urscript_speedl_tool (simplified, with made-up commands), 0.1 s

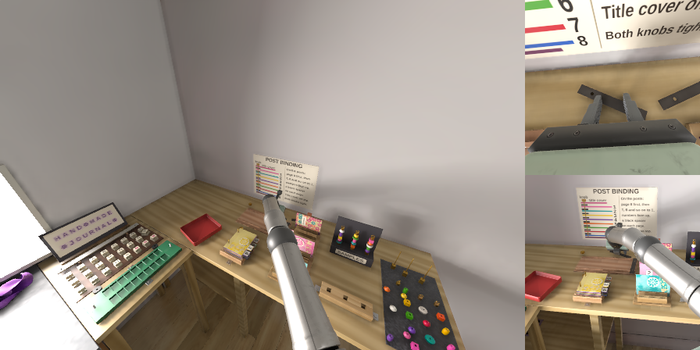R 106 718 881, 31 77 55, 88 0 -48, 39. Base. Camera 736, 0 46 89, 100 0 0

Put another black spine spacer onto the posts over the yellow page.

speedl(in_tool([0.014, -0.001, -0.014, 0.38, -0.06, -0.48]), a=5)
rq_move(165)
set_base([0.000, 0.000, 0.00])
